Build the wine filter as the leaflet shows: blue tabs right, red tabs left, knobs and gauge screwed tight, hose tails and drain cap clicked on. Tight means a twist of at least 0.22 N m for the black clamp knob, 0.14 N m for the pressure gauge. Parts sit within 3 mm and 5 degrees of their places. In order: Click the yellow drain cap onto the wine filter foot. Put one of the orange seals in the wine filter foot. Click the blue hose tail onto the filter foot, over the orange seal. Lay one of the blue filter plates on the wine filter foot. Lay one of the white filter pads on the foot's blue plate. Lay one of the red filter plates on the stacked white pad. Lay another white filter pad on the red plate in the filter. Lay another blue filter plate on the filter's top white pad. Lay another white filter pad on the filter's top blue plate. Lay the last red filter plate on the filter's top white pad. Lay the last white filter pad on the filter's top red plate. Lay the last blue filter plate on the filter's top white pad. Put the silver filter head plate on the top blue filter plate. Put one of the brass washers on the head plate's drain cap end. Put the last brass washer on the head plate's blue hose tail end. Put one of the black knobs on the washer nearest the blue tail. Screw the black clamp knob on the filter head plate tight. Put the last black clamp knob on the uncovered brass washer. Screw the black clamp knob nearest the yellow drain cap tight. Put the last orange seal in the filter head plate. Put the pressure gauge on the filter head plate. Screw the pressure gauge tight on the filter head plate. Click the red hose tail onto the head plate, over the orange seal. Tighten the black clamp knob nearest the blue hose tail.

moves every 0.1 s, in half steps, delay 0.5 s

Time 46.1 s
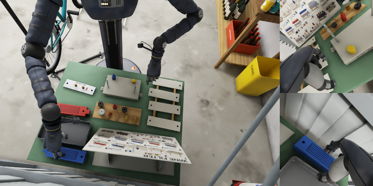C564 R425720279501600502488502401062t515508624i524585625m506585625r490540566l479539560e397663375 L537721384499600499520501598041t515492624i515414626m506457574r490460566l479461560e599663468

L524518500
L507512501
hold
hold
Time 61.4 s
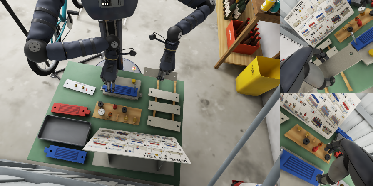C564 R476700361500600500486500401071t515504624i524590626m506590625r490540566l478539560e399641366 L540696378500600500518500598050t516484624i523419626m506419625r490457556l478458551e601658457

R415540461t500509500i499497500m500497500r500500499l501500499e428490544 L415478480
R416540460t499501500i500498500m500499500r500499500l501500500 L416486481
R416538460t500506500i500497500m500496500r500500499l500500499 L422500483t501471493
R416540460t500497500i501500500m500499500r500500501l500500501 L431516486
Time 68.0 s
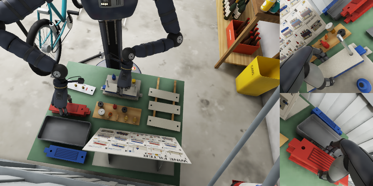C564 R420722334500600500488500401050t515515624i523580625m506580625r490542556l478542551e357636390 L490725367499600499517501599053t515486625i523418626m506418625r490457556l478458551e566685431

R591472541e564514450 L586476495l501501505
R593474542e575516449 L595496494r500503504l501501504
R594476544502502501500e581516448 L597512494t500499500r500502504l501501504
R593476542e587512451 L597522494500502500500l500500502
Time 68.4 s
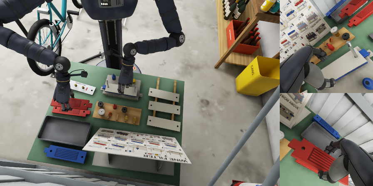C564 R429710339500600500488500401050t514515624i523579625m506580625r490543556l478542551e361634385 L494713367498600499517502599065t514492625i523412626m506412625r490458557l478458552e571681429

R591476544t503531492e593510456 L597526494501502498500r500500502l500500502
R593474542 L599526495501502498500r500500502
R593474542500502500500 L597524494
R591476541 L596524495500502500500
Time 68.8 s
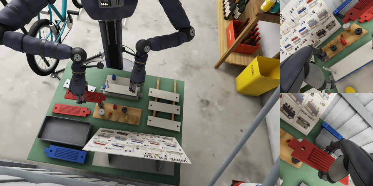C564 R449705347500600500487500401050t514515624i523579625m506580625r490543556l478542551e376637374 L513709366499600499518501598063t515493625i523415626m506414625r490460563l479461557e585673437

R587482540e605510485 L589528497
R581490538e600494488 L579534497
R563504530e583484492 L558540497
R543520521e557496498 L537540497
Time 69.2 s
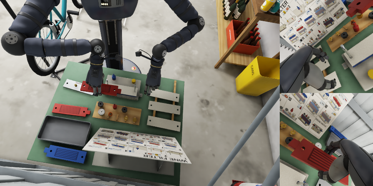C564 R469699356500600500486500401050t514515624i523579625m506580625r490543556l478542551e396640366 L534715364500600500519500598063t515492625i523415626m506414625r490460566l479461560e596664448

R521522510 L517532499
R507518504t504531493 L506522500
R500510500498500499500
L499504502
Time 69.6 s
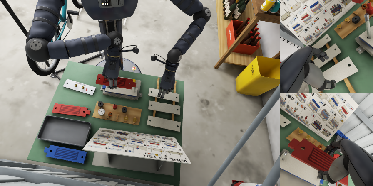C564 R487696365500600500485500401050t514515624i523579625m506580625r490543556l478542550e417640363 L552721363500600500520500598063t515492625i523415626m506414625r490460566l479461560e600659454

hold
hold
R500500500 L498502499
R499502502 L498506499
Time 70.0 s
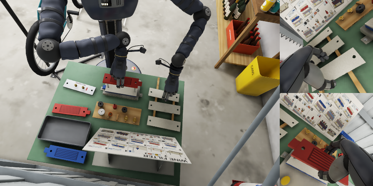C564 R491701366500600500485500401050t515515624i523579625m506580625r490543556l478542550e421641363 L556728363500600500520500598063t515492625i523415626m506414625r490460566l479461560e600660454

R499506502 L500514500
R499508502 L499518502500502500500
R500508500 L499516502
R500506500 L500512500t500497500i500503500m500504500
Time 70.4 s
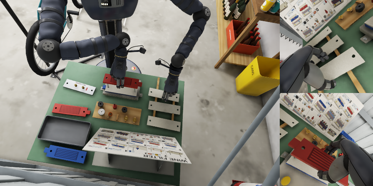C564 R491701366500600499485499401050t515514624i523579625m506580625r490543556l478542550e421641363 L556728363500600500520500598063t515492625i523415626m506414625r490460566l479461560e600661454

R500506500 Lt500496500m500505500
R500508500 Lt500496500i500504500m500505500
R500510500 Lt500496500i500504500m500505500
R499510502 Lt500496500i500504500m500505500
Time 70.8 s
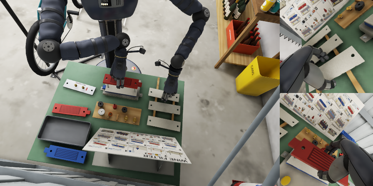C564 R491702367500600499485499401050t515514624i523579625m506580625r490543556l478542550e421642364 L555731363500600500521500598063t515492625i523415626m506414625r490460566l479461560e599662454

R499510502 Lt500501500i500505500m500500499
R500510500 Lt500494499i500502499m500503499l500500499
R500512500 L500496500t501482498i500507499m500508498r500499498l500500498
R500512500 L500492500t502470494i499511498m500513497r500500497l501500497
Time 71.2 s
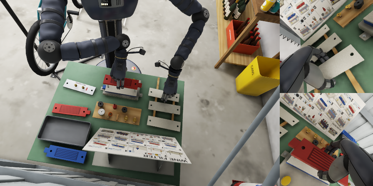C564 R491704367500600499485499401050t515514624i523579625m506580625r490543556l478542550e421643364 L555732363500600500521500598055t515489625i523419626m506419626r490460566l479461560e598662454

R499512502 L500486500t502469494i499514498m499515497r500500497
R500510500t501531492 L499480502t502469493i499516497m499517496r500500497l501499497
R500510500 L500478500r500500497
R500510500 L500480500r500500497l500500498
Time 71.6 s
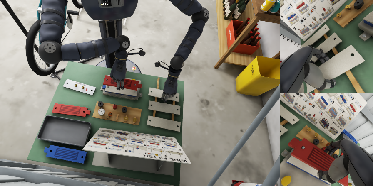C564 R491707366500600499485499401050t515514624i523579625m506580625r490543556l478542550e421645364 L555732363500600500521500598053t515489624i523421625m506421625r490460566l478461559e599662454

R500512500 L500484500r500500497l500500498
R500512500e504500501 L500488500
R499512502 Lr500499497l500499498
R499510502
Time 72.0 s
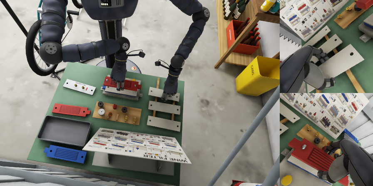C564 R491709367500600499485499401050t515515624i523579625m506580625r490543556l478542550e421646365 L555729363500600500521500598050t515487624i524421625m506422625r490460562l479460556e599661454

R500512500 L500500500
R500512500 Lr500499499l500499499
R500512500
R500510500
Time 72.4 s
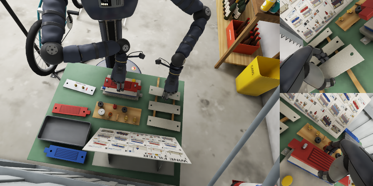C564 R491712367500600499485499401050t515515624i523579625m506580625r490543556l478542550e421647365 L555726363500600500521500598050t515487624i524422625m506422625r490460559l479460553e600660454

R500510500 Lr499499499
R500512500
R499512502
R499512502
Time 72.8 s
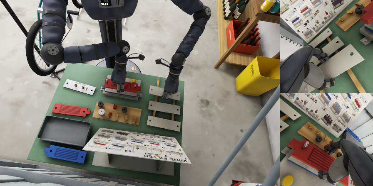C564 R491715367500600499485499401050t515515624i523579625m506580625r490543556l478542550e421648366 L555726363500600500521500598050t515487624i524422625m506422625r490459557l478459552e600660454

R500512500
R500510500
R500510500
R500512500
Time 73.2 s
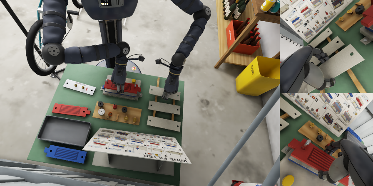C564 R491717367500600499485499401050t515515624i523579625m506580625r490543556l478542550e421650366 L555726363500600500521500598050t515487624i524422625m506422625r490458556l478458551e600660454

R500512500
R500510500
R500510500e506498500
R499510502
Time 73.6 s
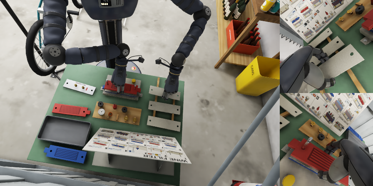C564 R491720367500600499485499401050t515515624i523579625m506580625r490543556l478542550e421651367 L555726363500600500521500598050t515487624i524422625m506422625r489458556l478458551e600660454

R499508502
hold
R500502500
hold
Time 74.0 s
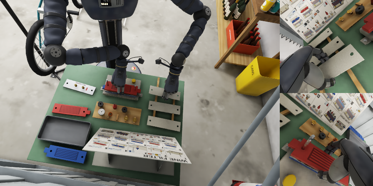C564 R491722367500600499485499401050t515515624i523579625m506580625r490543556l478542550e422652367 L555726363500600500521500598050t515487624i524422625m506422625r489458556l478458551e600660454

hold
hold
Rt501516497i499492499m500492498 L500486500
R500498500t499500500i500499500m500499500 L497470500
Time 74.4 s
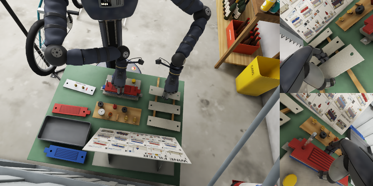C564 R491724367500600499485499401050t515515624i523579625m506580625r490543556l478542550e422652367 L555726363500600500521500598050t515487624i524422625m506422625r489458556l478458551e600660454

R498490499t500499500i500502500m500502500 L496446502
R497478497t500498500i500503500m500503500 L494428500
R492462491t500498500i500504500m500504500 L490416499e515466492
R484452481i500502500m500502500 L483412501
R471456463t500495500i500503500m500503500r500499502l500499501 L475414502
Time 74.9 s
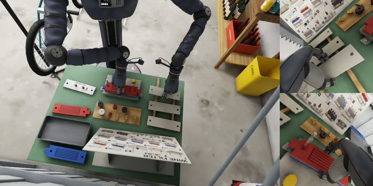C564 R491724367500600499485499401051t515514624i523580625m506580625r490543556l478542550e422652367 L555724363500600500521500598050t515487624i524422625m506422625r489458556l478458551e601659454

R459468444500502500500t501497500m500501500r500498506l501498505e448462490 L465418501
R448484429i500501500m500501500r500498505l501499504e437464494 L452426501501498498500
R443496419r500497504l501499506e432474500 L441438502
R439506417r500498503e434480504 L428454504
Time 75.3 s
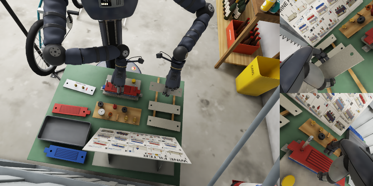C564 R490718365500600499485499401058t514511624i523583625m506584625r490543556l478542550e419649366 L554708363500600499520501598050t515487624i524422625m506422625r489458556l478458551e603652453

R439506417t500501500r500499503l500499504e439480506 L420470505500498500500
R439506417l500500502e445482509 L412490504
R441506415r500501502e453484509 L411504503
R439506417e458486509 L410516504500500497500
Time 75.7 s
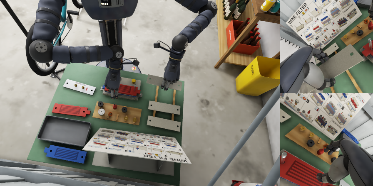C564 R481713353500600499484499401062t515508624i523585625m506585625r490541561l479540555e406642364 L545692363501600500520500598050t515487624i524422625m506422625r489458556l478458551e602651447

R439506417500502500500e467490508 L411524506500498497500
R439506417r500501501e468492510 L411528506
R439504417e475490508 L412530504498498499500
R439504417 L414532505
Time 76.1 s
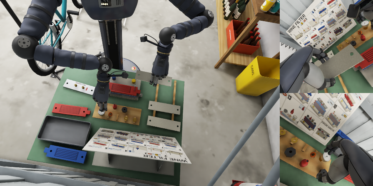C564 R468714335500600499484499401062t515508624i523585625m506585625r490539564l479539559e395638366 L528687364501600500519500598050t515487624i524422625m506422625r489458556l478458551e595657434

R441504418 L418532506
R441506418 L432532505
R439508417 L448530503
R441506418500502500500 L470526501498498499500
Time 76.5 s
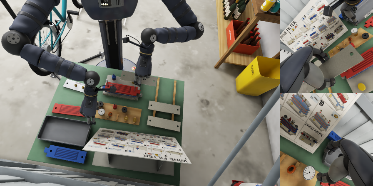C564 R455716317500600500484500401062t515508624i523585625m506585625r490540566l479539559e388636368 L509692365502600500518500598050t515487624i524422625m506422625r489458556l478458551e581666422

R443506419e519504493 L487520502
R446510422e529508491 L497510500500500500500
R450516429
R462526446
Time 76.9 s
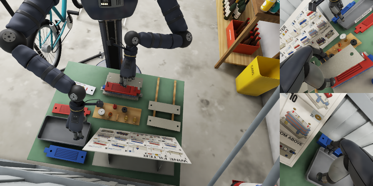C564 R442717299500600500484500401062t515508624i523585625m506585625r490541566l479539559e387636369 L493699366503600499517500599050t515487624i524422625m506422625r489458556l478458551e569672417

R476534466
R489532482 Li498516498m500517495r500499500l500500499
R497522495
R500512500
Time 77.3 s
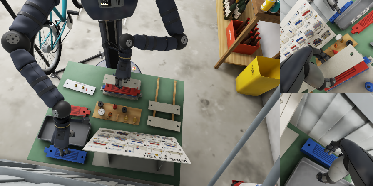C564 R429719282500600501483501401062t515508624i523585625m506585625r490541566l479539559e393639367 L490702366503600499516501599050t515487624i524422625m506422625r489458556l478458551e567674417

hold
hold
hold
R500504500 L502502501
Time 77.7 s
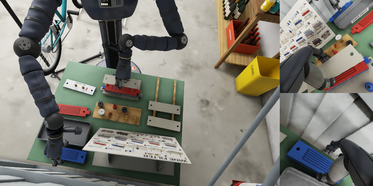C564 R424725275500600500483500401062t515508624i523585625m506585625r490541566l479539559e399644367 L490702366503600499517501599050t515487624i524422625m506422625r490457556l478458551e567674417

R500508500 L502504501500500503500
R501516498 L500506500500500506500
R501520498 L500506500
R500518500 L502508501
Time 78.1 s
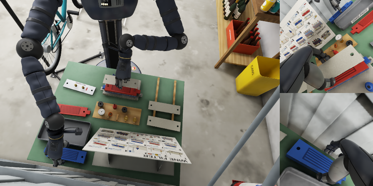C564 R424726275500600500483500402062t515508624i523585625m506585625r490541566l479539559e399644367 L490702366503600499517501599050t515487624i523422626m506422625r490457556l478458551e567674417

R500512500t500505500i500496500m500496500 L500508500
Rt500505500i500495500m500495500 L499508502
R500502500t500505500i500495500m500495500 L499508502
Rt500499500i500495500m500495500 L500510500
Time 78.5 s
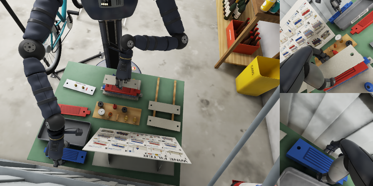C564 R424729275500600500483500402062t515509624i523585625m506585625r490541566l479539559e401647367 L490703366501600499516501599050t515487624i523422626m506422625r490457556l478458551e568674418

Rt499500500i501500500m501500500 L501512498
Rt500512499i500496500m500496499r500500499l500500499 L500512500
Rt501525496i499491499m500491498r500500497l501500497 L502512501e505498504
R500496500t502532494i499485498m499486497 L500512500e506498502
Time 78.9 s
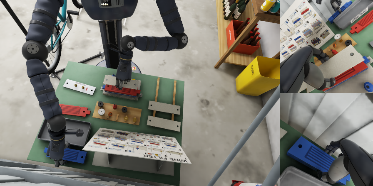C564 R424731275500600500483500402054t515512624i523581625m506581625r490541566l479539559e403648367 L490705367501600499517501599050t515487624i523422626m506422625r490457556l478458551e568675419

R500492500t502529494r500500497l501501497 L500512500
R500484500t503530493i499482497m499483496r500500497 L499514502
R500480500r500500497l500500498 L499512502
R499476502t503531493m500484496r500500497l500500498 L502512501
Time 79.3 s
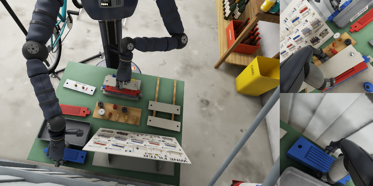C564 R424731275500600500483500402051t515514624i524580625m506580625r490541565l479539558e403648367 L490708367501600499517501599050t515487624i523422626m506422625r490457556l478458551e568675420

R500476500 L502512501
R500482500i498484497r500501497l500501498 L502514501
R500490500 L500512500
R500494500 L500512500
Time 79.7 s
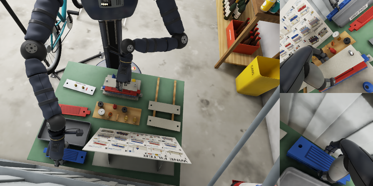C564 R425729275500600500483500401050t515514624i524579625m506580625r490540561l479540555e402647367 L490710366501600499517501599050t515487624i523422626m506422625r490457556l478458551e568676420

Rr499501498l500501498 L500512500
L500512500
L500512500
L500514500
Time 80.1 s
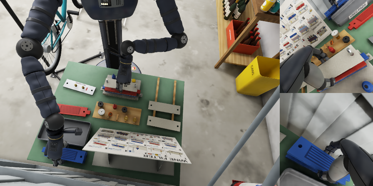C564 R424725275500600500483500402050t516514625i524579625m506579625r490541558l479541553e399644367 L490713367501600499516501599050t515487624i523422626m506422625r490457556l478458551e568677422

L499514502
L500512503
L502512501
L501512498
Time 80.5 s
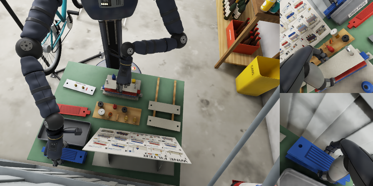C564 R424725275500600500483500402050t516514625i523579625m506579625r490542556l478542551e399644367 L490716366501600499516501599050t515487624i523422626m506422625r490457556l478458551e568678423

L500512500
L499512502
L499512502
L500508500
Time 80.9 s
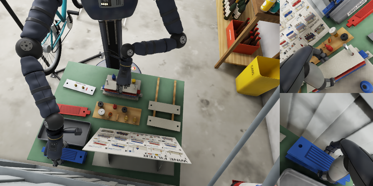C564 R424725275500600500483500402050t516514625i523579625m506579625r490542556l478542551e399644367 L490719367501600499516501599050t515487624i523422626m506422625r490457556l478458551e568679424

L500504500
hold
hold
L502500501
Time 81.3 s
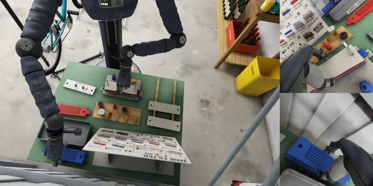C564 R424725275500600500483500402050t516514625i523579625m506579625r490542556l478542551e399644367 L490722367501600499517501599050t515487624i523422626m506422625r490457556l478458551e568680425

hold
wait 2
R500488503 Lt501484498i499508499m500509498
R501474508 L500496500t500501500i500501500m500501500
R504448520e459458502 L500484500t500501500i500498500m500499500
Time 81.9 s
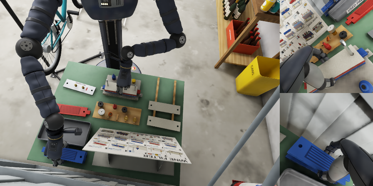C564 R424725275500600500483500402050t516514625i523579625m506579625r490542556l478542551e399644367 L490722367501600499516501599050t515487624i523422626m506422625r490457556l478458551e568680425

R507430535e442444506 L503468500t500502500i500497500m500497500
R511414549t501532492i500484497r500501500e434440512 L510442498t500502500i500496500m500496500e513478482
R513412559e436444516 L521424494t500506500i500493500m500492500r500501502l500501501e521468478
R521412565e445448519 L537420487t500505500m500494500r500500504l501502505e531460485
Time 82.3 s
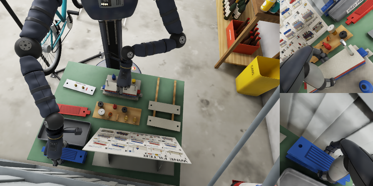C564 R425722275500600500483500402050t516514625i523579625m506579625r490542556l478542551e396642367 L490722366501600499516501599052t515488624i523422626m507422625r490457556l478458551e568680425

R528422572e456456518 L555432481502500501500t500502500i500497500m500497500r500501504l501501504
R542438578503498500500 L573452473r500501503l501502504
R553456582 L585476468i500499500r500502506l501501505
R562474584t504532492i498485498 L592496466t500493500i500502500m500503500
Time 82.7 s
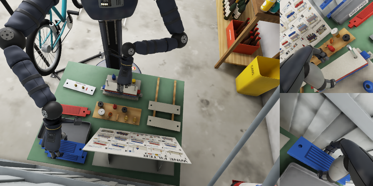C564 R427706284500600499483499402050t515514625i524579625m507579625r490542556l478542551e384630369 L492711366501600499516501599061t515492625i523416626m507416625r490457557l478459551e570675422

R565488587 L595510463t500498500m500501500
R569496588e520494488 L594518464t500492500i500504500m500505500
R571500587e530492483 L592522466500498500500t500501500i501500500m499500500
R571500587502498501500 L595522465i500499500m500499500
